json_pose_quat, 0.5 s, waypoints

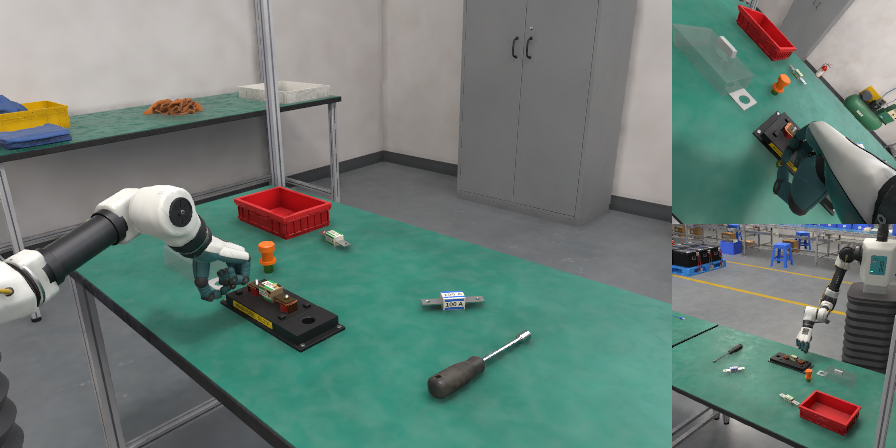R 420 -317 51, 0 -1 -100, 100 -5 0, 0, tips 18 35 106, 19 55 108, 7 44 68, -10 42 60, -21 40 55. Base. Camera -220 -972 513, 79 51 -35, 53 -85 -4
{"arm": {"position": [0.420, -0.317, 0.051], "rotation": [0.002, 0.724, 0.689, -0.001], "gripper": 0.000, "thumb": [0.018, 0.035, 0.106], "index": [0.019, 0.055, 0.108], "middle": [0.007, 0.044, 0.068], "ring": [-0.010, 0.042, 0.060], "little": [-0.021, 0.040, 0.055]}, "base": [0.000, 0.000, 0.000]}

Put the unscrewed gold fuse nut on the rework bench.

{"arm": {"position": [0.389, -0.309, 0.012], "rotation": [0.002, 0.724, 0.690, -0.001], "thumb": [0.018, 0.039, 0.105], "index": [0.020, 0.053, 0.107], "middle": [0.007, 0.044, 0.066], "ring": [-0.010, 0.042, 0.059], "little": [-0.021, 0.041, 0.054]}}
